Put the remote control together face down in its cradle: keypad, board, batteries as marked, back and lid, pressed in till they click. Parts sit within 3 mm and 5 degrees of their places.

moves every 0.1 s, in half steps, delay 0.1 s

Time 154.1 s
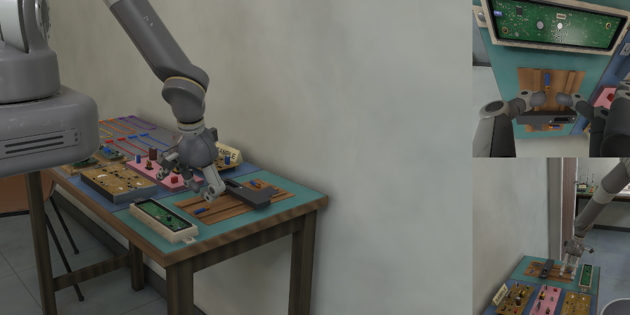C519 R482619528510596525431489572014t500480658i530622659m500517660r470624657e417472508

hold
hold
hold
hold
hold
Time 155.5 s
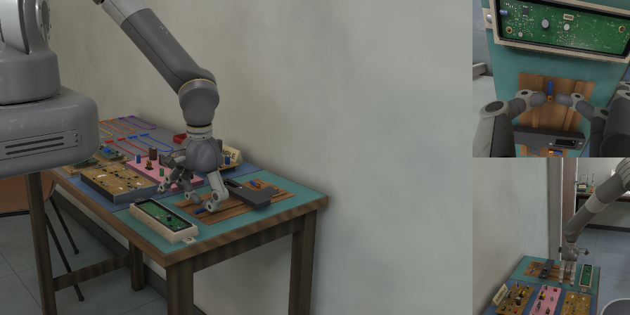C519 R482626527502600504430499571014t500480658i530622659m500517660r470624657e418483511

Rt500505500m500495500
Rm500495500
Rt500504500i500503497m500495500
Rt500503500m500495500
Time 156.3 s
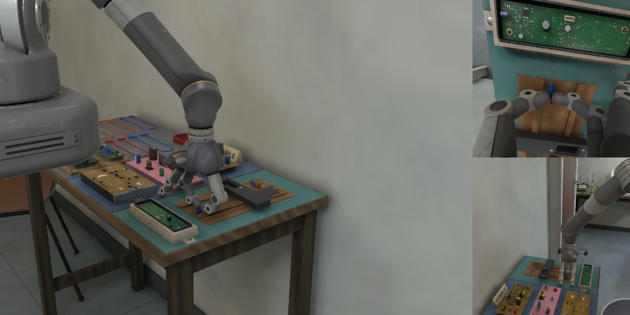C519 R482628526500600500430500571003t500485658i530621660m500511661r470624657e418485512

Ri500494505m500493495r500493506
Rt500505498i500493505m500492496r500492506
R500498500i500495503r500492506
R500494500i500496503r500492506
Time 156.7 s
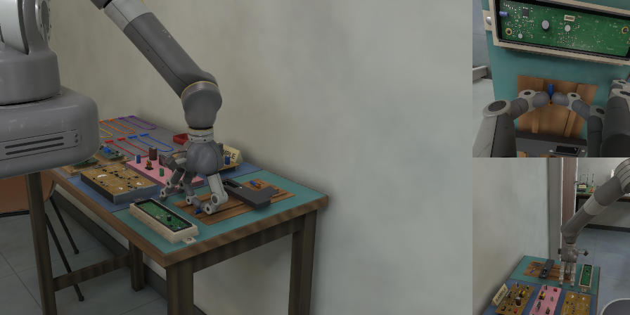C519 R482628526500600500430500571003t500485657i530613667m500511660r470617664e418485512

R500486500i500493504r500492505
R500478498i500493504m500492495r500492505
R500478498i500496502r500494504
R500482500i500495502r500493504
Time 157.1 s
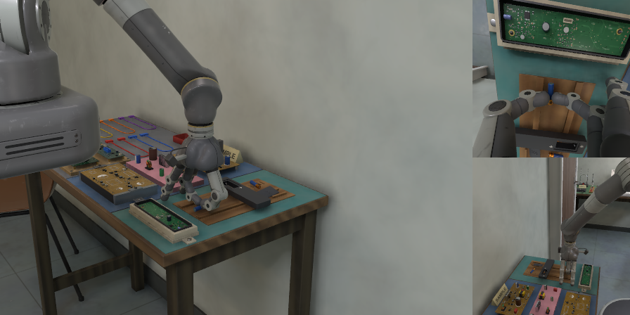C519 R482625526500600500430500571003t500485658i530605672m500511661r470607671e418482511

R500490502i500495503r500496502
Ri500494503
Ri500495502r500498501
Ri500497501r500497501
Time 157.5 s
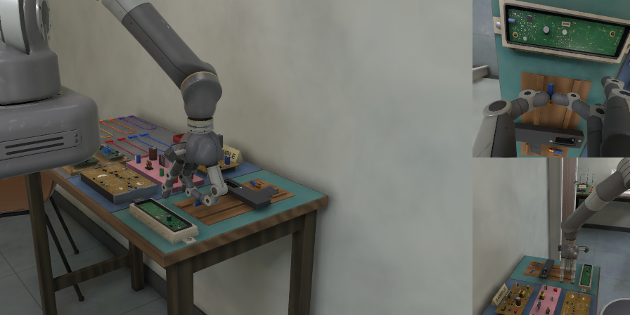C519 R482623526500600500430500571003t500485658i530600674m500511660r470601674e417481511

R502498500i500497501
R504496503500494500500r500497501
R505494507500488500500r500496501
R509492518500474500500
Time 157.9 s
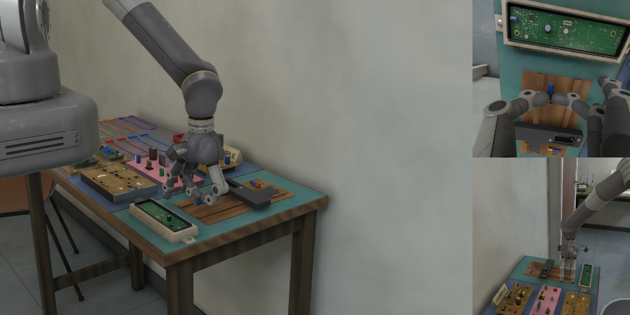C519 R482622526500600500428500569003t500485658i530595676m500511660r470597675e417481511

R514488531500458500500
R520488543500440502500
R527486550502426502500
R530488555502420500500e521514506
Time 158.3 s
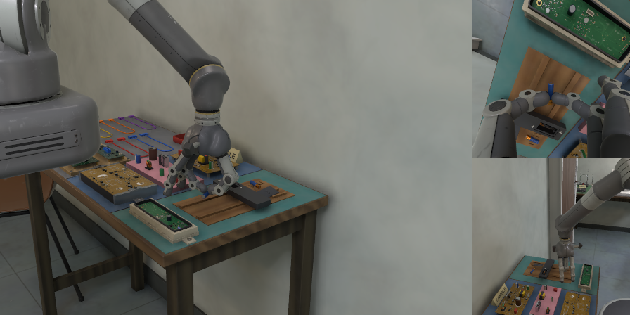C519 R486620534499600500407499537003t500485658i530595676m500511660r470594676e419481511

R529492557502420498500e519522508
R527498558504420499500
R527500557504420501500
R527504550502428500500
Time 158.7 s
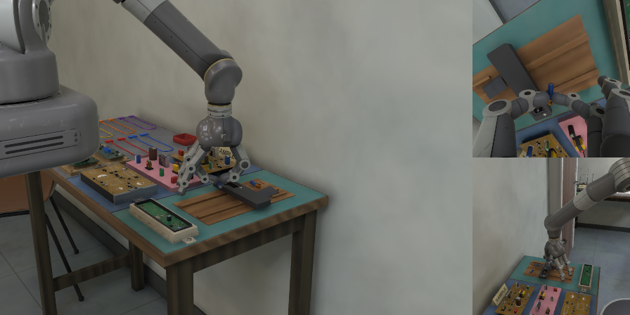C519 R492619547499600501403499475003t500485658i530595676m500511660r470594676e425485512

R522508541502442498500
R512512529504458499500
R509512518502474498500
R507510507502488500500
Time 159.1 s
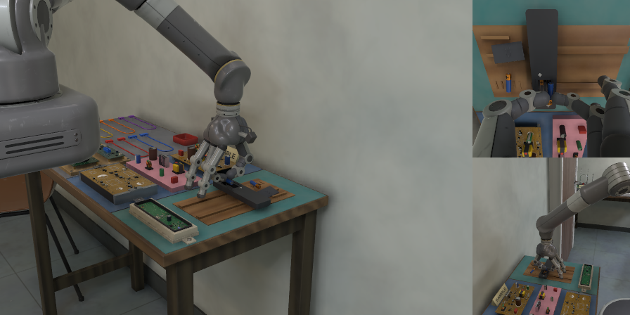C519 R496621555498600502421500439001t500485658i530595676m500510660r470594676e431490513

R502508502
hold
hold
hold
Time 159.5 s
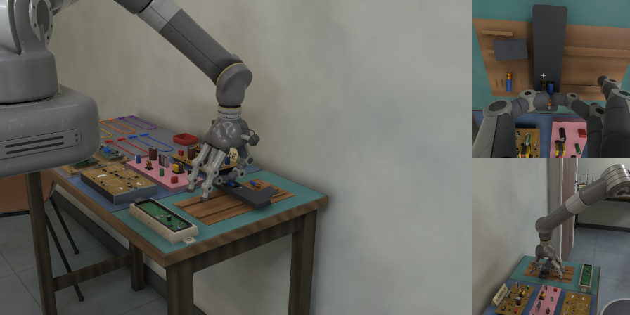C519 R497622556498600502423500436001t500485658i530595676m500510660r470594676e432492514

hold
hold
hold
hold
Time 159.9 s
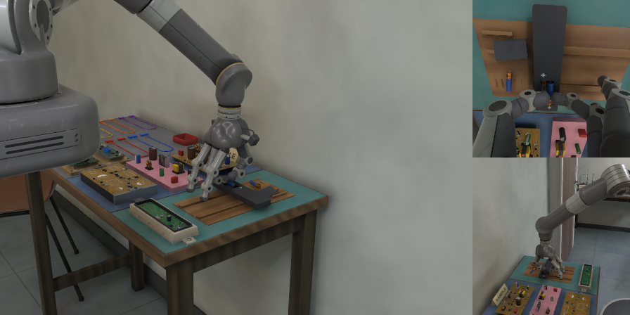C519 R497622556498600502423500436001t500485658i530595676m500510660r470594676e432492514

R500502500500498500500
R498506502
R498506502
R498506500
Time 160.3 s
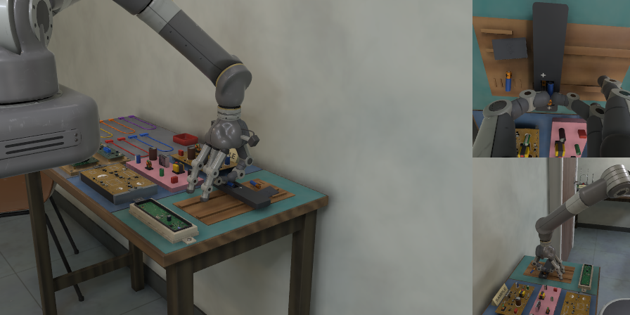C519 R496623556498600502424500436001t500485658i530595676m500510660r470594676e432492514

hold
Rt500504498m500495498
Rt500501499m500498499
Rt500499500m500501500
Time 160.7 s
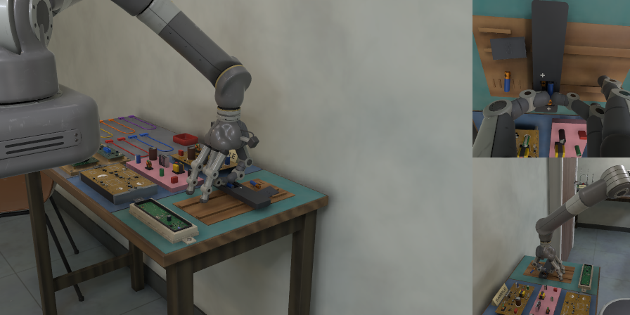C519 R496623556498600502423500436002t500485658i530595676m500510660r470594676e432493514

Rt500497500m500502500
Rt500496500m500504500
Ri500514492m500506500r500514493
Ri500517491r500517491
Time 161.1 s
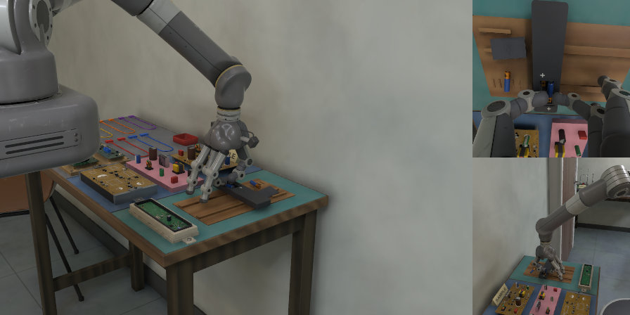C519 R496623556498600502423500436007t500482658i530595676m500513660r470594676e432493514

Ri500517490r500521488
Ri500515490r500514490
R500494500i500513490r500512491
R500488500500498500500t500496500i500510492m500504500r500508493
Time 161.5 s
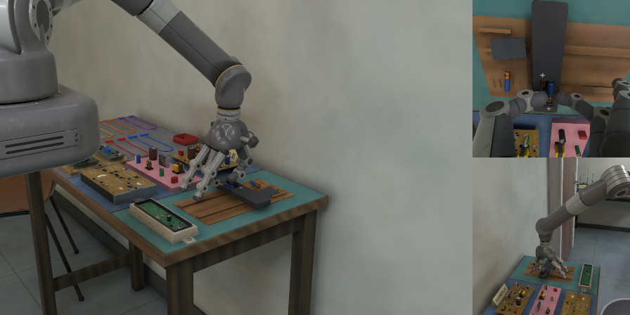C519 R496623556498600502423500436012t500481658i530617663m500516660r470617663e432493514

R501480496500494498500t500488500m500512500r500506495
R504474493500486498500t500482502m500520504
R504476489500474500500t500481510m500525517
R508484481498462500500t500480517m500515515
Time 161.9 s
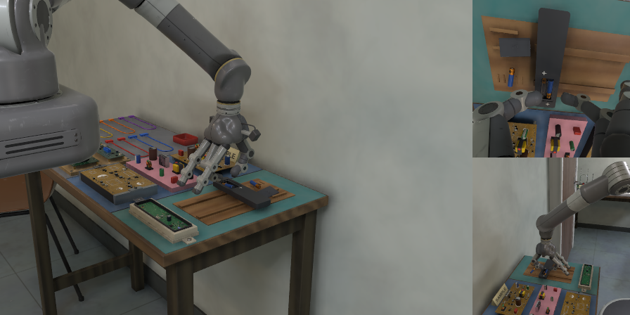C519 R497619555499600502429501429039t500469659i530624657m500531663r470624657e431489513

R508488479498454500500t500486515m500511511
R509492477498452500500
R509496475500450500500
R509496475500450500500
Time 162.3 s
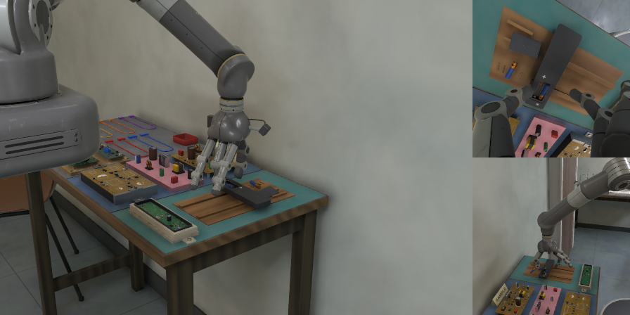C519 R499616550498600501458500409073t500451677i530624657m500547678r470624657e433486512

R509496475498450500500t500501499
R509496477498450500500
R506496479500454500500
R506496479500458500500
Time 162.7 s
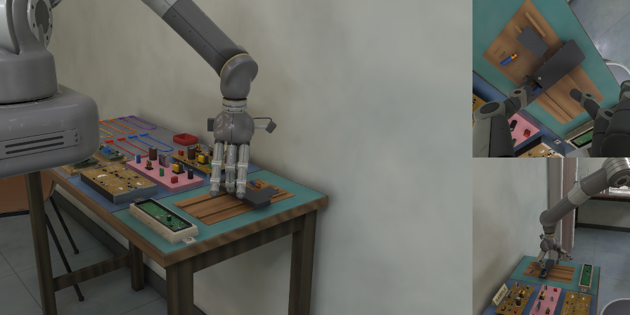C519 R500616545498600500496500400072t500452676i530624657m500547678r470624657e435483511

R505496485498470500500
R504498491498482500500
R503500496500492500500
R500500498
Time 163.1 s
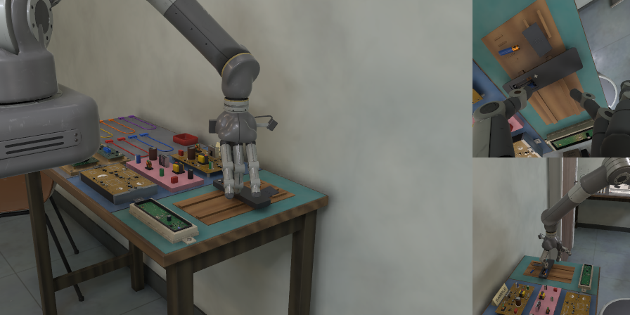C519 R501615542499600499517499401072t500452676i530624657m500547678r470624657e436481510

R500498500500500500500
hold
hold
hold
hold
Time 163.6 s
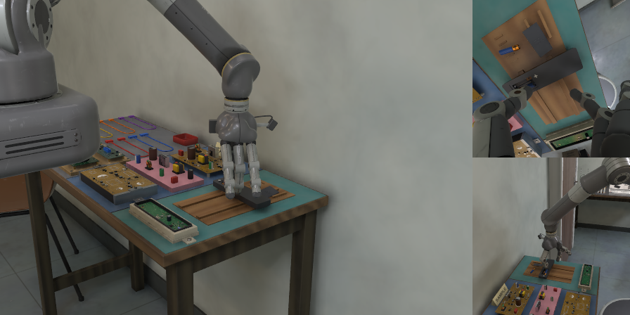C519 R501615542499600499517499401072t500452676i530624657m500547678r470624657e436480510

R500506500
R498512500
R500512498
R500510498e497510504
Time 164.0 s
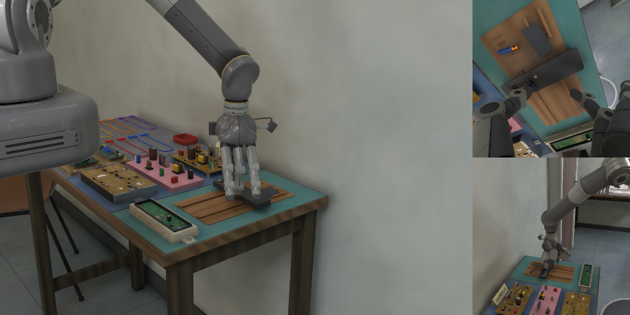C519 R501617542499600499517499401072t500452676i530624657m500547678r470624657e436481510

R500512498e499512504
R498514500e501512504
R500514500
R500516500
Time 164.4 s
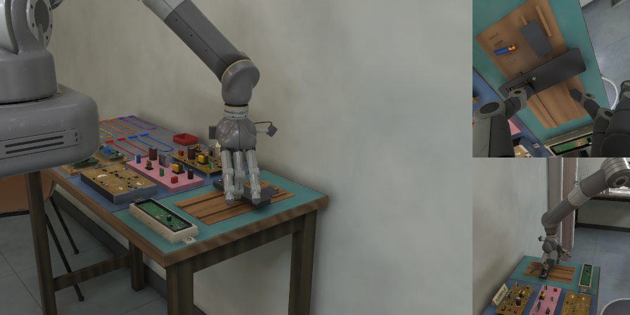C519 R501619542499600499517499401072t500452676i530624657m500547678r470624657e436483511

R500520498t500499500
R500522498
R498524498t500498500
R498526498
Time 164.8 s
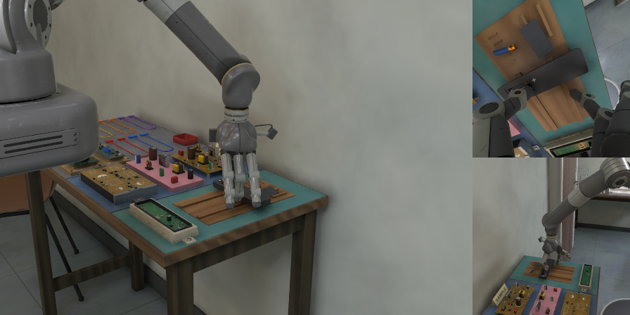C519 R501620542498600501517502402071t500453675i530624657m500547678r470624657e437484511

Rt500497501
hold
Rt500496502
hold
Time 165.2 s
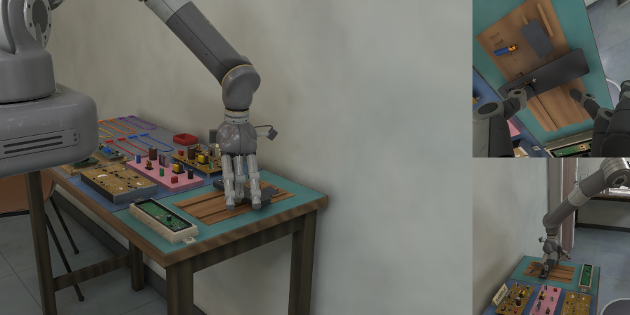C519 R501621542498600503517503402071t500453674i530624657m500547678r470624657e438484511

Rt500495502
Rt500495503
hold
R498516498
R498508500t500495502
R498494502t500495502
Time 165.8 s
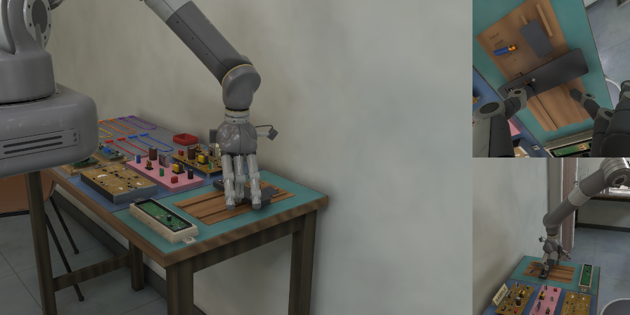C519 R502620542498600503517503402072t500452676i530624657m500547678r470624657e438483511

R498476502
R500454500494500499500t500499500
R502442498t500503498
R502446500500508500500
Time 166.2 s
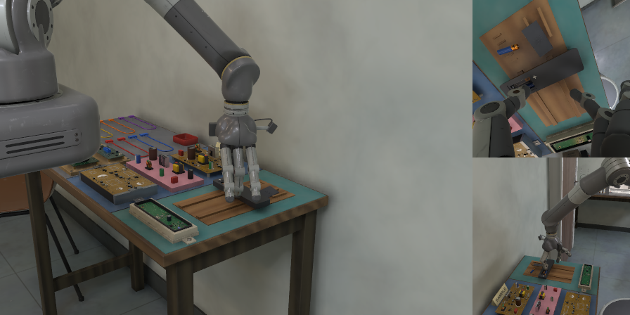C519 R501615542498600500517500401076t500447678i530624657m500547678r470624657e436480510

R505454507504518499500t500501499m500495494
R509462514511532498500t500507491m500487482
R514472519518546500500t500511486
R518480524524560503500t500512483m500490489
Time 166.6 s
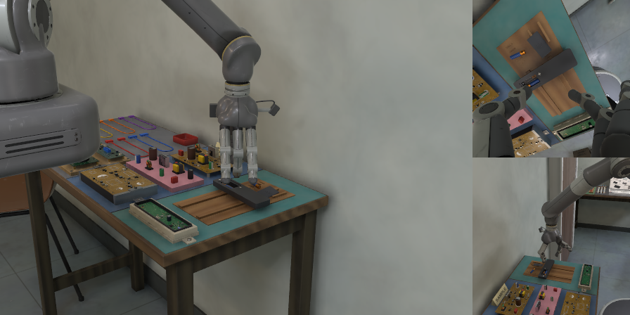C519 R502605543499600502507502400069t500451676i530624657m500543674r470624657e434473508

R521488527527570506500t500511488m500490497
R522496531527570508500m500488499
R524506533526566511500t500504498m500488500
R529526540523560519500t500503500m500495500
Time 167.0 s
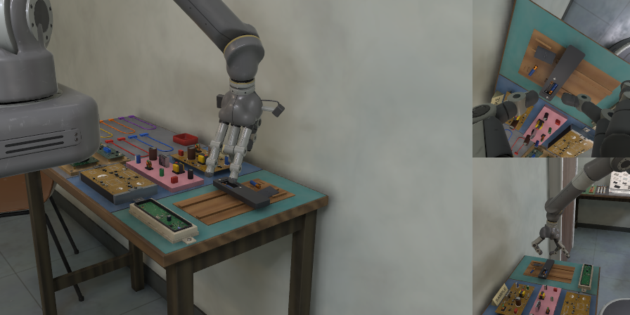C519 R507601550503597523454521414035t500467658i530624657m500526660r470624657e438468505

R534546546518552524500t500505502m500495500
R534562546513542525500t500507501
R528566542510532522500t500501501m500499500
R520550531505520515500t500502499i500498502m500496498r500498502
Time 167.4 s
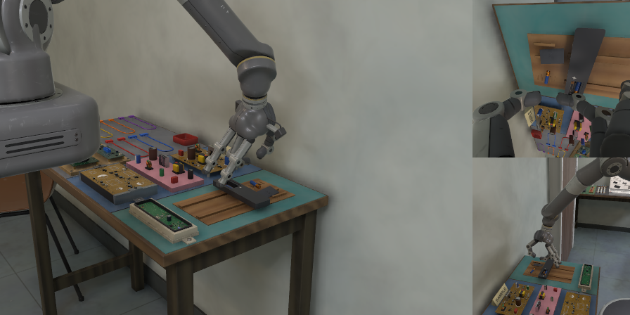C519 R514610560499594535420520444023t500472658i530624657m500518660r470624657e450477506

R513532519502510511500t500503500i500501499m500499500r500501500
R504516509503504505500t500506500i500501499
Rt500506500m500501501
Rt500501500m500499500
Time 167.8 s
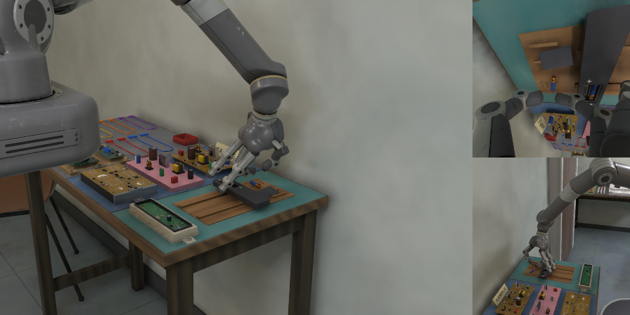C519 R517618565495593537413514453018t500475658i530624657m500517660r470625657e457486506

Rt500502499i500497502m500497499r500497502
Rt500501500i500500501m500499500r500499500
Rt500503500m500502501r500501499
Rt500502500i500502499
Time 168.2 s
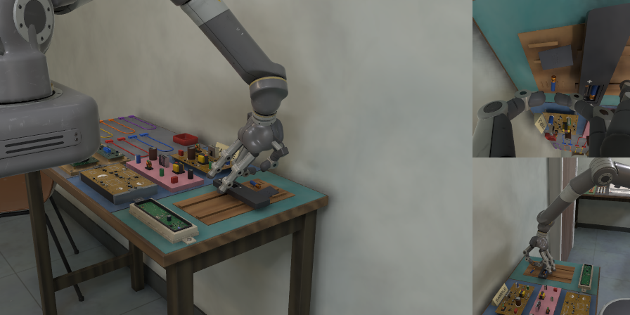C519 R517618565495592538413514453014t500478658i530623658m500515659r470623658e457486506

hold
hold
R502506500493498505500
R502512502484498509500
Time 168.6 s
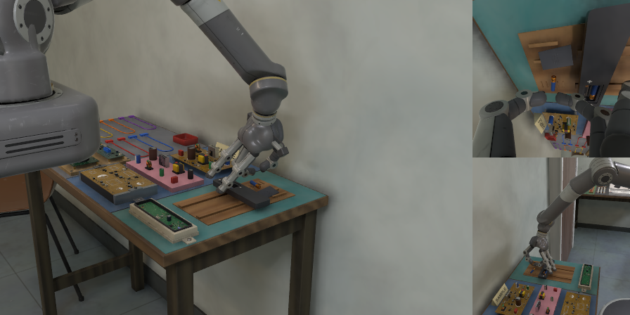C519 R517618565495592538413514453014t500480658i530625657m500518660r470625656e457486506

R501524506475498513500
R500532508468496516500
R501534504469496514500
R502530500476498509500
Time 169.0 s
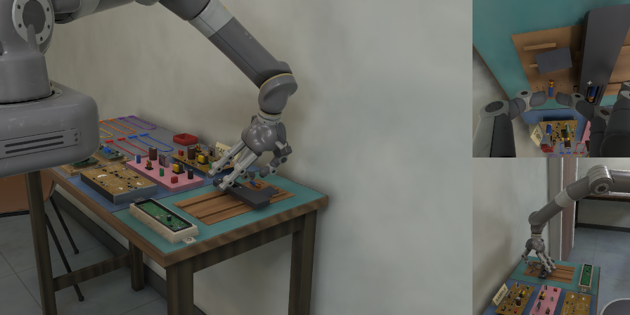C519 R516623566485597521413497450015t500480658i530625657m500518660r470625656e461498508

R500520500487498505500
R500512502495500503500t500503500m500496500
Rt500505500m500495500
Rt500505500m500494500
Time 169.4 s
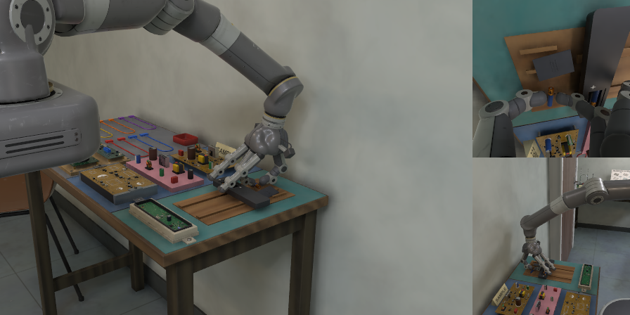C519 R516628566480598508415486450013t500480658i530625657m500517660r470625656e465510507

R500498500t500504500m500494500
Rt500504500m500494500
Rt500504500m500495500
Rt500500499m500497498r500499501
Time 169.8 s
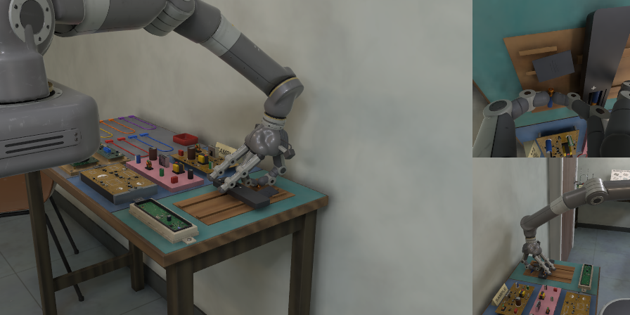C519 R517628566480598508414486450003t500485658i530625657m500511661r470625656e465510507

Rt500502497i500497502m500494495r500495505
Rt500504496i500492506m500492494r500493506
R500498500i500493506r500493506
R500494500i500492506m500492496r500492506
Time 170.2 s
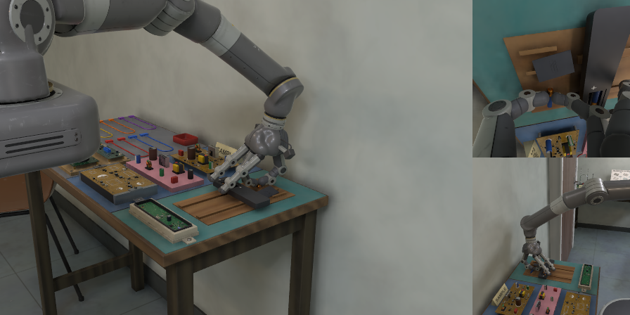C519 R516628566480598508414486450003t500484658i530621660m500510660r470621660e465510507

R500484500i500492506r500492506
R500478500i500492506r500492506
R500478498i500492505r500492505
R500482498i500492505r500492505
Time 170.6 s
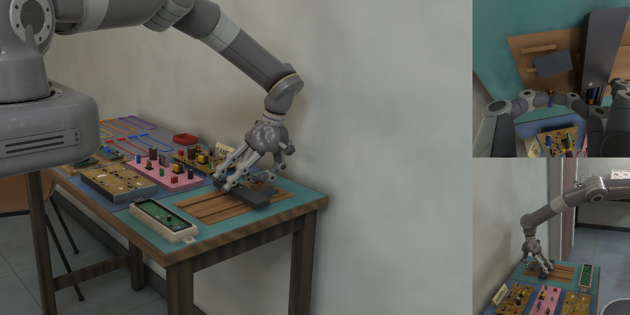C519 R516625566480598509414487450003t500484658i530612667m500510661r470612667e465507507

R500488500i500492505r500493504
Ri500492504r500493504
hold
hold
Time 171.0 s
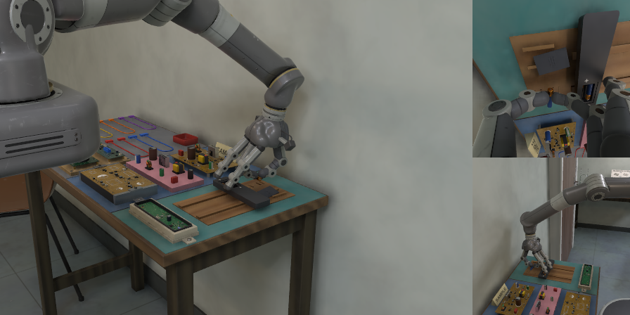C519 R516623566480598508414487450003t500484658i530602673m500510661r470603673e464505507

R495496497500498500500i500496502r500497501
R485492493500494500500
R471488484502490500500i500496502r500497501
R456486477502486502500r500496501
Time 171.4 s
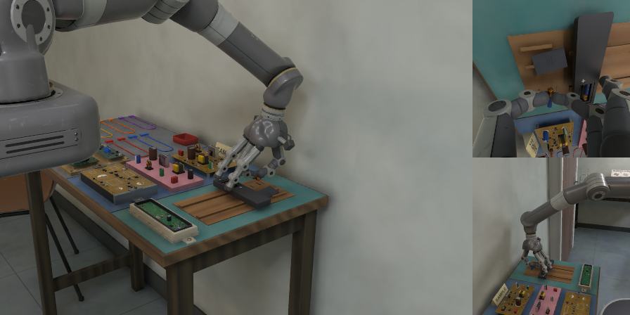C519 R515622565479598508415486448003t500484658i530597676m500510661r470598675e463503507

R449488471502484502500
R449494471502484502500
R460502476500486502500
R475508485500492500500
